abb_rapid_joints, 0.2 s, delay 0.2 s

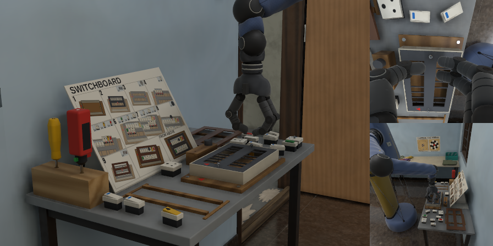R joints 77 56 -105 108 -68 -15 -35, 637 -363 90, 0 0 -100, -100 9 0, 21, tips 0 -23 160, 15 21 161, -15 20 161. Torso joints 814. Camera 136 995 467, 46 -86 -23, -88 -47 -2
MoveAbsJ [77.2,56.0,-104.7,108.2,-67.9,-14.6,-34.6], vmax, fine, tool0;
g_MoveTo 20.5;
Set_thumb [0.0,-22.5,159.9];
Set_index [15.2,20.6,161.3];
Set_middle [-15.2,20.4,161.3];
Set_torso [814.3];

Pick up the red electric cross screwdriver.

g_MoveTo 152.3;
Set_thumb [0.0,-89.6,177.4];
Set_index [15.2,89.1,178.2];
Set_middle [-15.2,88.8,178.1];
